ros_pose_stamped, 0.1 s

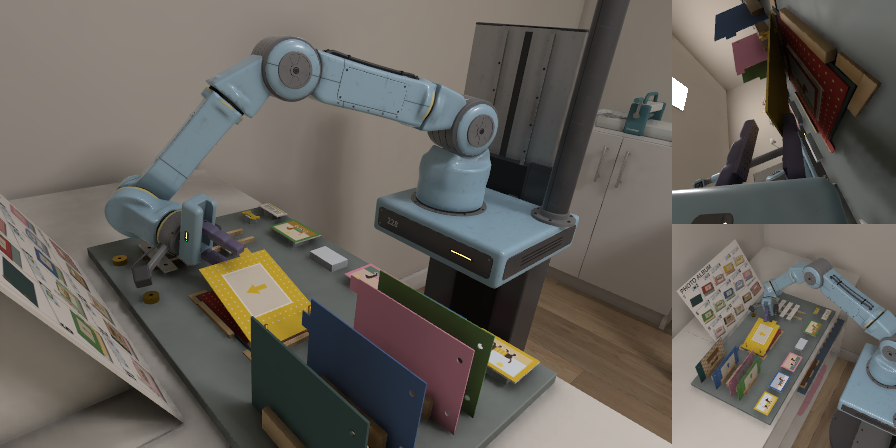R 613 18 63, -35 91 -24, 0 -25 -97, 30. Base. Camera 902 558 410, -61 -67 -41, -76 65 6
pose: {position: {x: 0.6127, y: 0.0183, z: 0.0630}, orientation: {x: -0.779, y: -0.111, z: 0.140, w: 0.601}}
gripper: {position: 0.0300}
base: {forward: 0.0000, left: 0.0000, turn_left: 0.000}

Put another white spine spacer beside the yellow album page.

pose: {position: {x: 0.6132, y: 0.0155, z: 0.0582}, orientation: {x: -0.802, y: -0.114, z: 0.136, w: 0.570}}
